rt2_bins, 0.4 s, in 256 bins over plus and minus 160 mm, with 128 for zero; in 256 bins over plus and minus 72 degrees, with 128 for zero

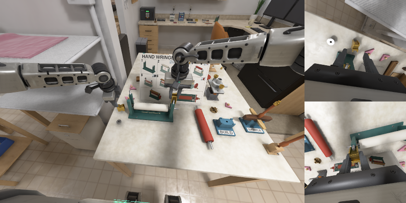R 491 -77 173, 1 0 -100, 2 100 0, 25. L 498 233 110, 21 2 -98, 97 13 21, 50. Base. Head 4 48. Camera 119 6 539, 67 5 -74, 7 -100 0

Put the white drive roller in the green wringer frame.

0 128 128 123 128 128 128 222 128 128 128 128 128 128 139 128 128 128 128 128
